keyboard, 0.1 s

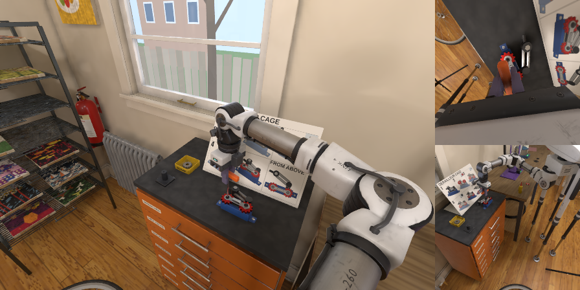R 34 451 493, 0 100 0, 71 0 71, 15. Base. Head -8 33. Camera 594, 0 55 84, 100 0 0

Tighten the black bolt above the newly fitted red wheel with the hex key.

> e12 x15
